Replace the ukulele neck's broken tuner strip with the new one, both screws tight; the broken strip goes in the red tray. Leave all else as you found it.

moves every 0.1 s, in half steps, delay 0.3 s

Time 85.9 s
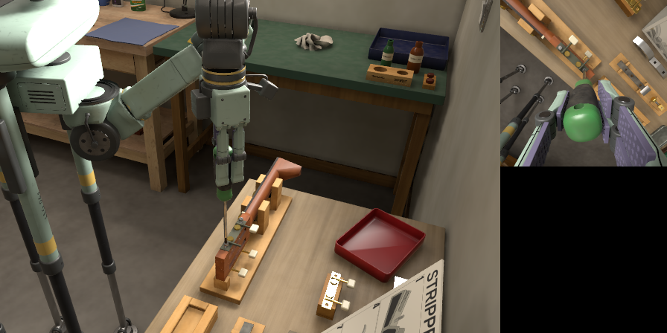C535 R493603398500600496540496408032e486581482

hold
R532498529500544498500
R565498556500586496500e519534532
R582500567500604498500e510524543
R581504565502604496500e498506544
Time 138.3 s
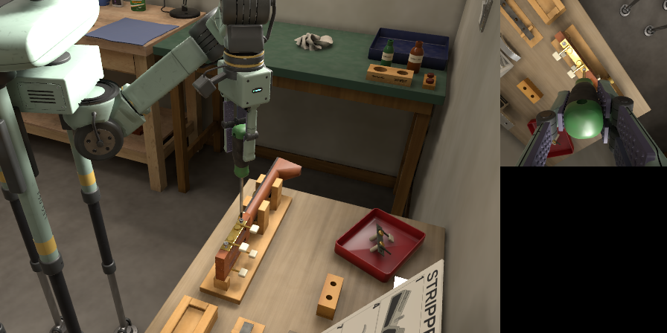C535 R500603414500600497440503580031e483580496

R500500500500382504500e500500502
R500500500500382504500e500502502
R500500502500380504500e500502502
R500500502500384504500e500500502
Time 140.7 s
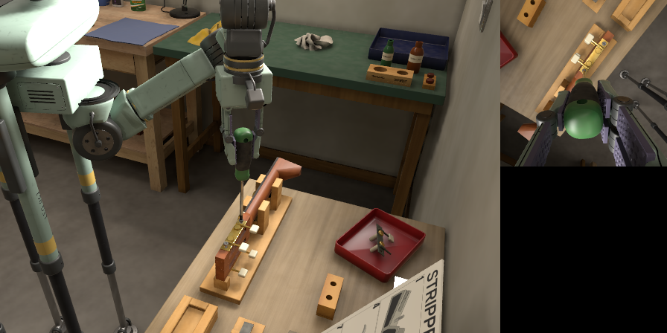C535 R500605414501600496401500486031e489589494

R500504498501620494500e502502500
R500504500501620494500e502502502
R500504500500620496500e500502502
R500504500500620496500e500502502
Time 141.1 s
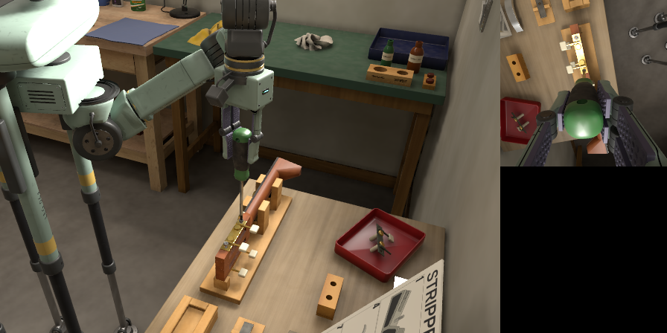C535 R500605414500600496425502566031e489589494

R500504500500620496500e500502502
R500504500500618496500e502502502
R500504500500620496500e500502502
R500504500500620496500e500502502
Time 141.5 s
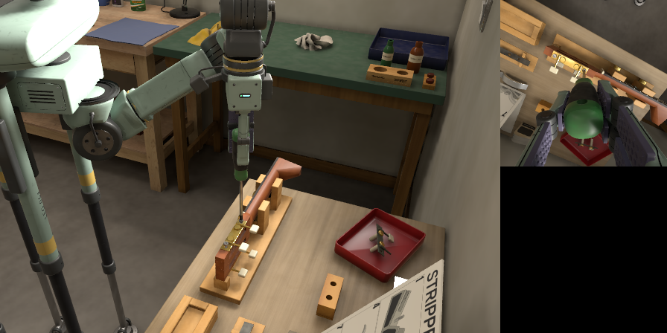C535 R499605414500600496502504600031e489589494

R500504500500614496500e500502502
R502504500500570498500
R502504498500528500500
hold
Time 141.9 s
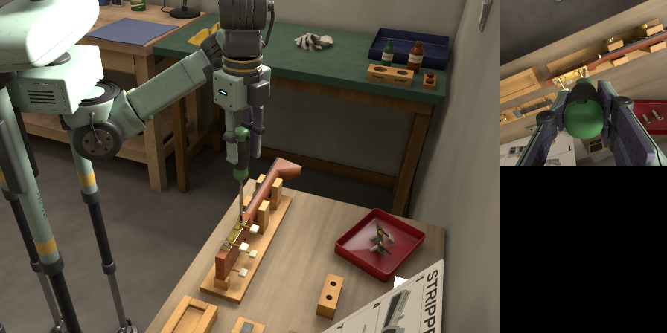C535 R499605414500600497577502564031e489589494

hold
R500496500e494490505
R500488500498492500500e487480507
R500488500498452500500e479468510
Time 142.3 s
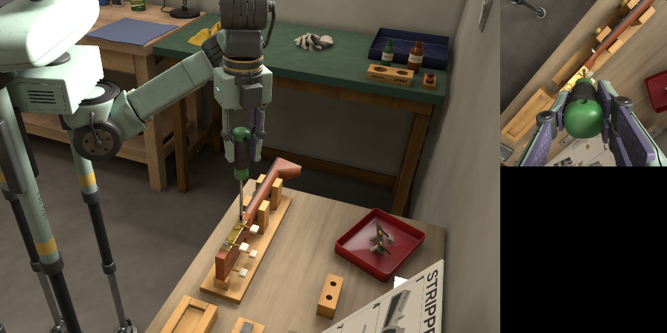C535 R499605414500600497593501537031e490590493

R500494500500410502500e469458515
R500498498500388504500
R502498498498380504500e481478508
R502498500498380504500e498496502
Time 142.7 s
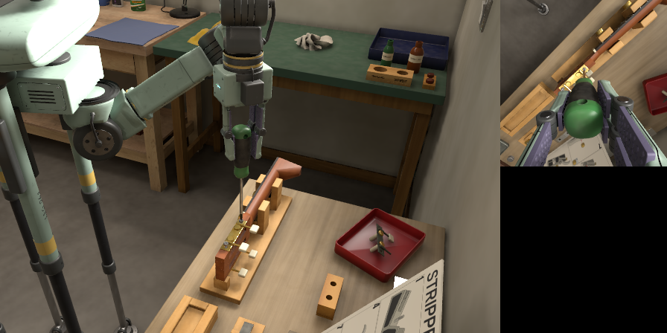C535 R499603414501600496587501550031e487586495

R502500502499382506500e502502500
R502500500500386504500e500500498
R500500500500384504500e500502498
R500500500500382504500e500500500
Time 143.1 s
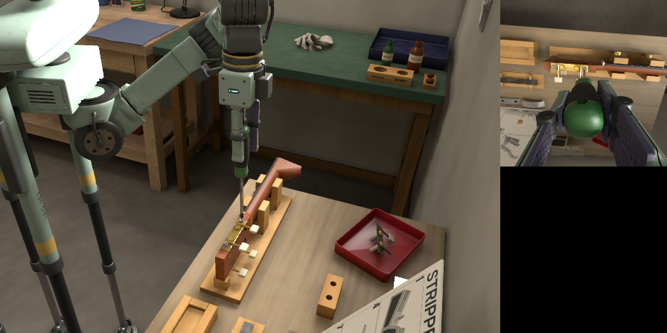C535 R499603414501600496520504598031e483581497

R502500502500380504500e500500500
R502500502500384504500e500500502
R500500502500384504500e500500502
R500498500500382504500e502500500
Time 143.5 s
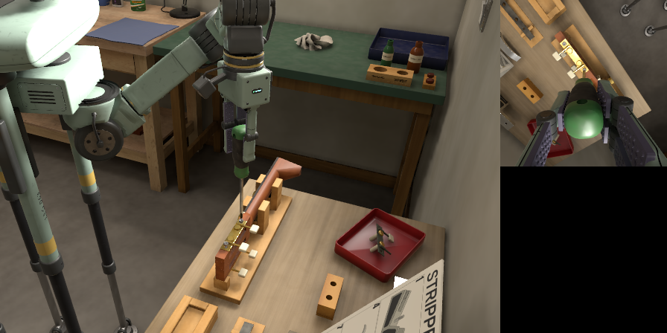C535 R500603414500600497439503579031e483581496

R500500500500382504500e502502500
R500500500500380504500e500502502
R500500502500380504500e498500502
R500498502500380504500e500500502
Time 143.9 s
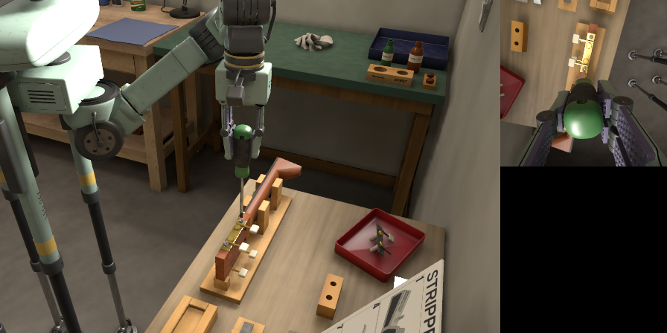C535 R500603415500600497400501507031e483580497

R498498500500384504500e500500502
R498500500500380504500e500500502
R498500500500380504500e500500502
R500500500500382504500e500502500
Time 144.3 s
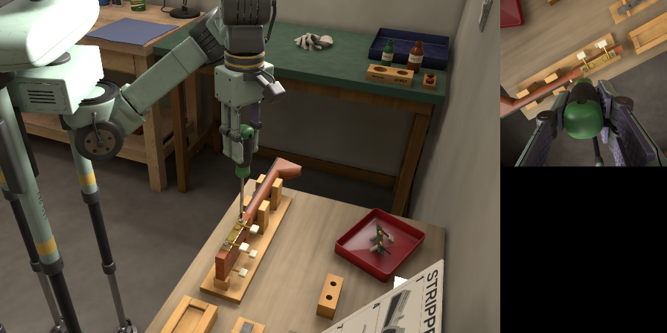C535 R500603415500600497430498428031e483581497

R500500500500390504500e500502500
R498508500500428502500
R498514500500482500500
R500512502500544498500e522528496
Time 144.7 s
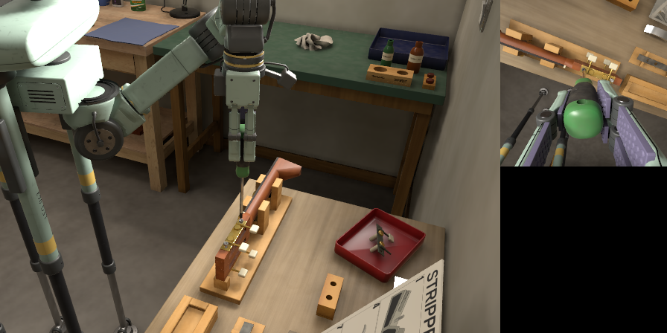C535 R499603415500600496509496400031e483581497

R502506500500592498500
R502504500500614498500
R502504500500618498500e523534486
R502504500500620496500e510516495
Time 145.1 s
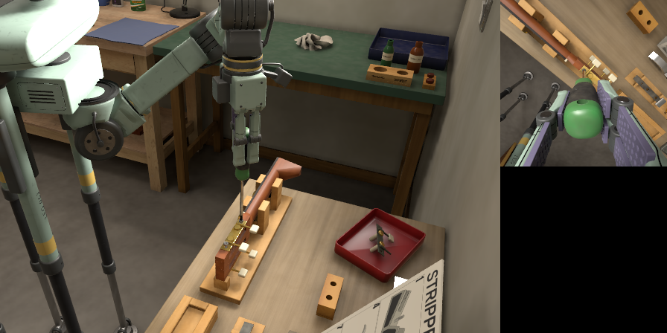C535 R499605415501600496527496404031e484583497

R502504498500620496500e504506498
R502504498500618496500e502502498
R502504498500620496500e500502500
R502504498500622496500e500502500
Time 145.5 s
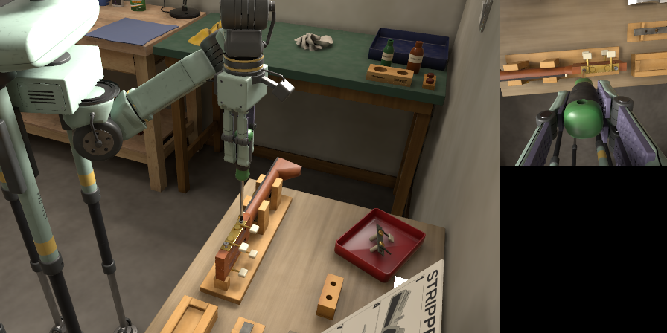C535 R500605415501600496446497416031e489589495

R502504498500620496500e502502500
R500504498500620496500e502502500
R500504500500618496500e500500502
R500504500500618496500e500502500
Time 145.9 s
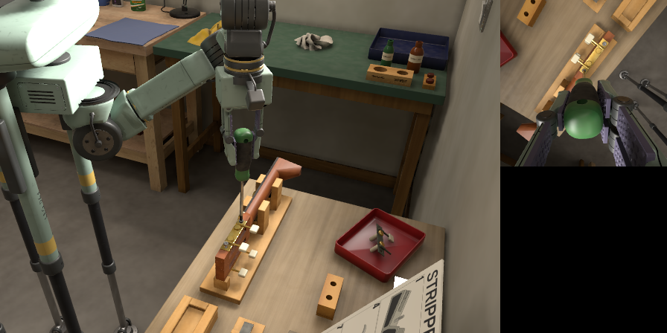C535 R500605415500600496401500486031e489589494

R500504498500618496500e502502500
R500504498500618496500e502502500
R500504498500618496500e502502500
R500504500500620496500e500504502
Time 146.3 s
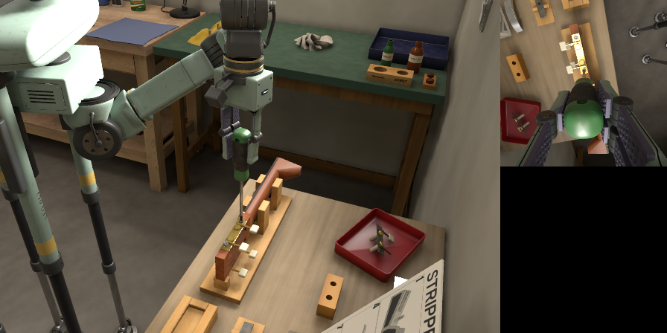C535 R499605414500600496425503566031e489589494

R500504500500620496500e500502502
R500504500500618496500e502504502
R500504500500620496500e502502502
R500504500500622496500e500502502
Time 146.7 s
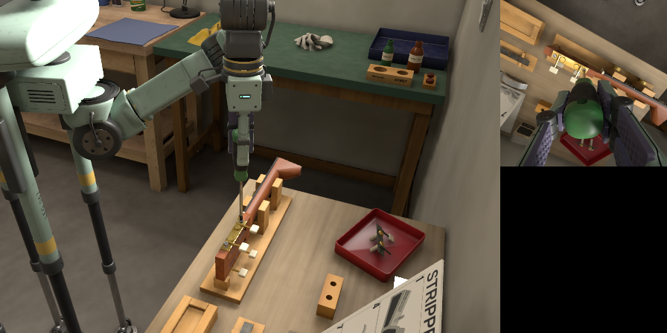C535 R499605414500600497501503600031e490589494

R502504500500610496500e500502502
R502504500500572498500
R502504500500528500500
hold
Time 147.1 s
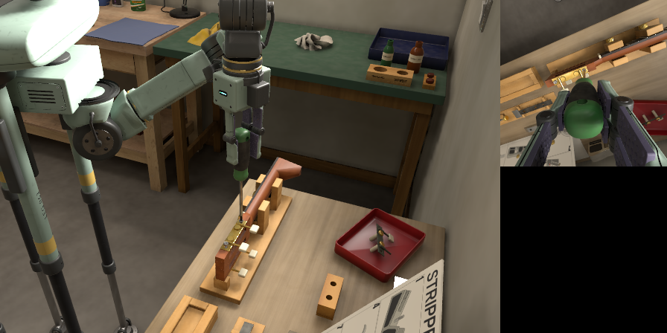C535 R499605414501600497577502564031e490589494

hold
R500496498e494488503
R500488498500492500500e485478507
R500488500498452502500e477468510
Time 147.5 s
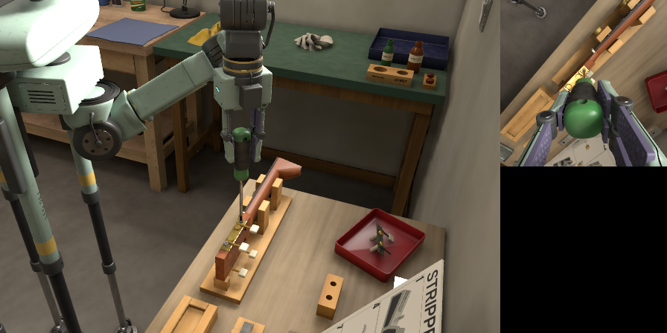C535 R499605414500600497593501537031e490590494

R500492500498410502500e469460515
R502498500500386504500e469458515
R502498500500382504500e481474508
R502500500500384504500e494494503
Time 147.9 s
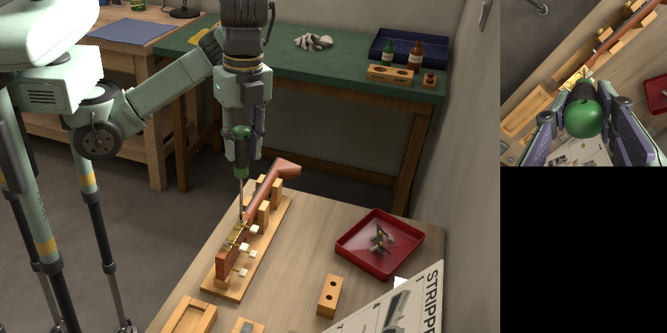C535 R499604414500600497587502549031e487586495

R502500500500384504500e500500500
R500500500500384504500e500500500
R500500500500382504500e500500500
R502500500500380504500e500502500
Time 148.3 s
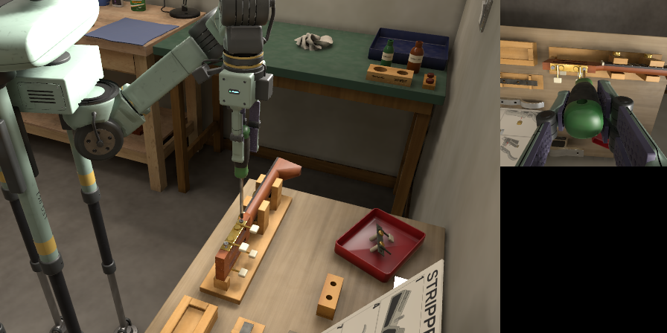C535 R499603414500600497521503598031e483581497

R502498500500382504500e502502500
R500500500500380504500e502502502
R500500502500380504500e500500502
R500500502500384504500e498500502
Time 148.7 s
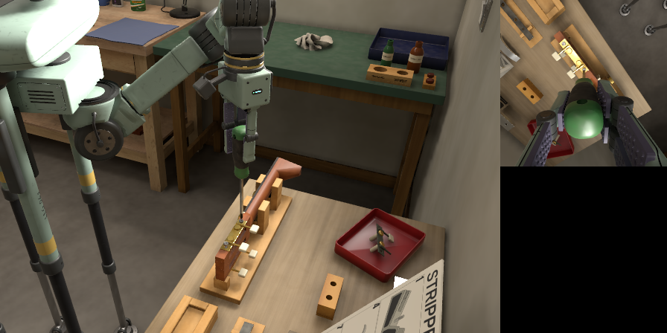C535 R500604414500600497440503580031e483580497

R500498502500382504500e500500502
R500498500500382504500e500500502
R500500500500382504500e500500502
R500500502500380504500e500502502
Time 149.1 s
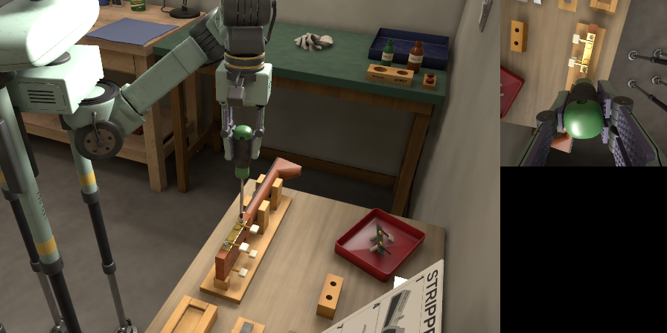C535 R500604414500600497400500506031e483581497

R498500502500382504500e500502502
R498500500500384504500e500500500
R498500500500382504500e500500500
R498500500500382504500e500500500
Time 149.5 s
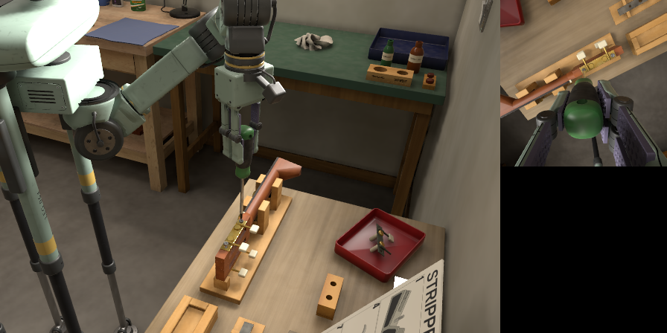C535 R500603415500600496431498428031e483581497

R500500500500390504500e500500500
R500508500500428502500
R500514500500480500500e506510503
R500512500500544498500e522528496
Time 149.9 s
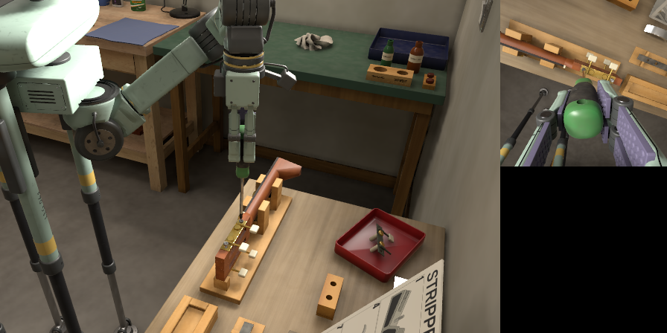C535 R499604415500600496509496400031e483581497

R500504500500592498500e533542487
R502504500500614498500
R502504500500616498500e523534486
R502504500500620496500e511516493
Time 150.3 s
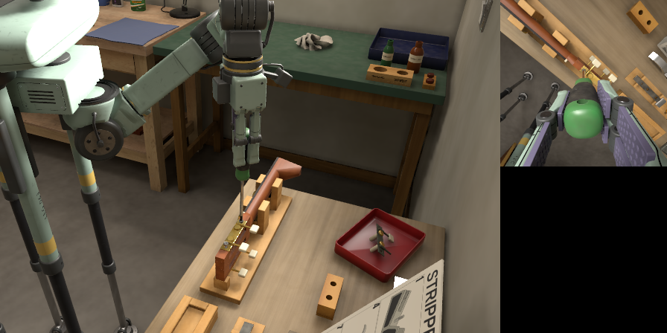C535 R499605415501600496527496404031e485583497

R500504500500620496500e504506498
R502504498502618496500e502502498
R502504498502622496500e502502498
R502504500502618496500e500502500
